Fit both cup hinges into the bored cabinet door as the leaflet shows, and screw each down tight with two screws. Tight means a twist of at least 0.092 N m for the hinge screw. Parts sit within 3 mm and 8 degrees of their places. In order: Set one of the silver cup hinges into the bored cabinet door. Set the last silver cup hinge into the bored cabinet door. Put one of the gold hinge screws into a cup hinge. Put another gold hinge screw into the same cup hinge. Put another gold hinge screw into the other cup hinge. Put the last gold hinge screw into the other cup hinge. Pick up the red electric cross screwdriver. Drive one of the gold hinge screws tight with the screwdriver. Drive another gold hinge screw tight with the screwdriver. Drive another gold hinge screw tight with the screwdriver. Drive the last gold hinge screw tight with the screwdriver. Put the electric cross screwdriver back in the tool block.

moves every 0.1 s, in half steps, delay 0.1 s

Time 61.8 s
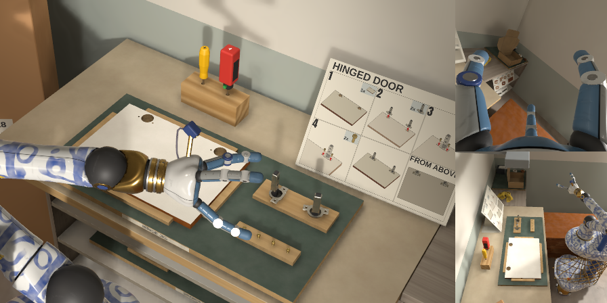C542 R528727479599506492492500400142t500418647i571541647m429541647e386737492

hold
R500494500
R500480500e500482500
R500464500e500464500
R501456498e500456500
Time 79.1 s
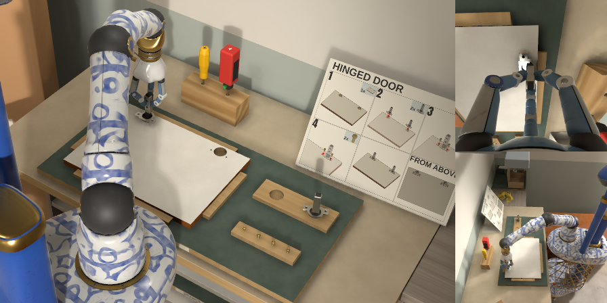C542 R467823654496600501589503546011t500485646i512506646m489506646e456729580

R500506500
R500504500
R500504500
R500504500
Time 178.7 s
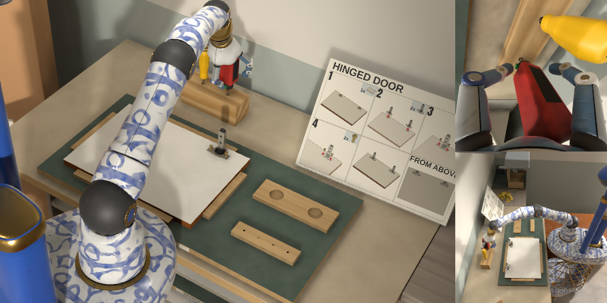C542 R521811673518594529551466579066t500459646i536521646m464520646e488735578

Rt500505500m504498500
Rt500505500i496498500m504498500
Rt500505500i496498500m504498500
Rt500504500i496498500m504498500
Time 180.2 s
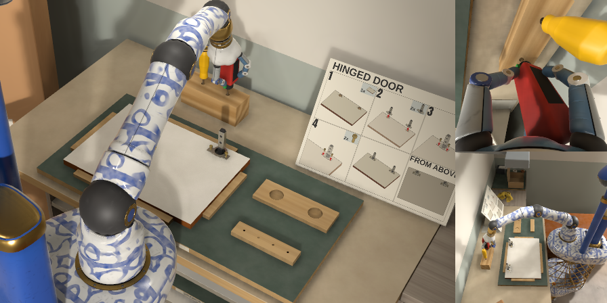C542 R521812673518594529551466579043t500470645i526514646m475514645e488735578

R500494500
R500486500
R502474501
R500464500
R501454498
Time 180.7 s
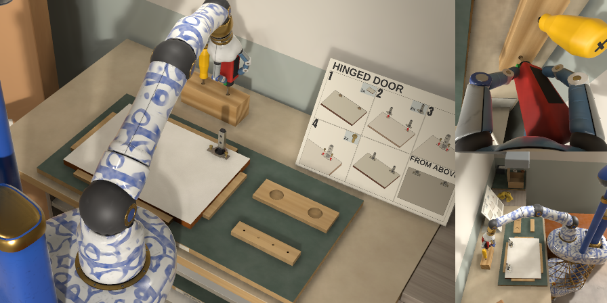C542 R521806673518594529551466579043t500471645i526514646m475514645e488734578

R500446500
R500438500i461480474m538480474
R498434499
R481434493500496500500
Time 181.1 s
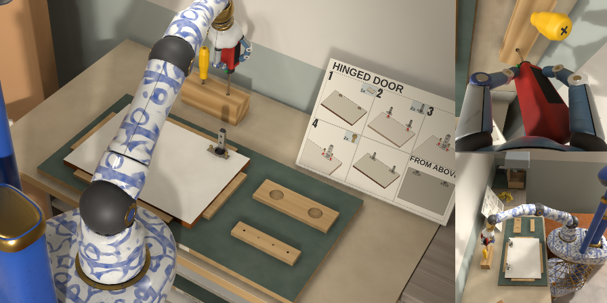C542 R521794673518594529551466579043t500471645i526515646m475514645e487731576

R451440484499488502500
R419450475497480501500
R397464466498474499500
R384476463500470500500
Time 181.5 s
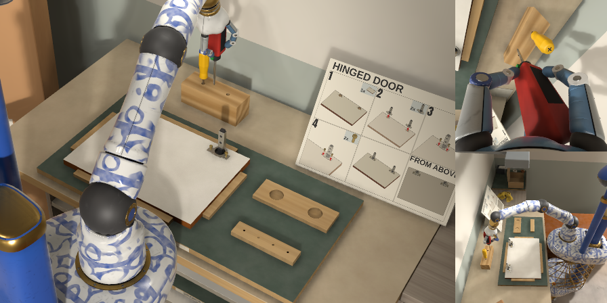C542 R502784667513594531537466586043t500471645i526515646m475514645e481718569

R381480461499468502500
R380484463497468501500e475456459
R382488464498468499500m539481474e475464464
R384494463500468500500
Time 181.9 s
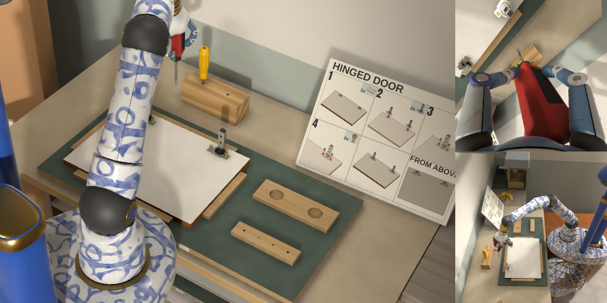C542 R475781659506594534514466593043t500471645i526515646m475514645e474707559

R384500463501468503500
R408518470499474502500
R448548482500486500500
R480562495499494502500
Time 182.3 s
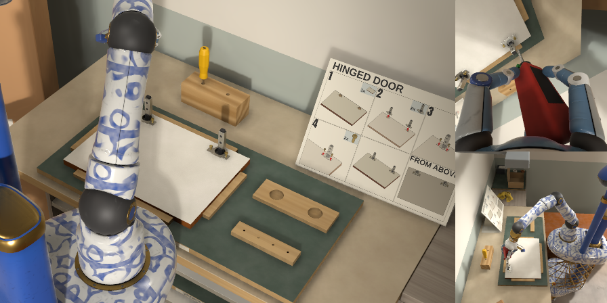C542 R459786654501594535500465594043t500471645i526515646m475515645e470704555

R498558499i460481474
R505544499
R505526499
R505514499
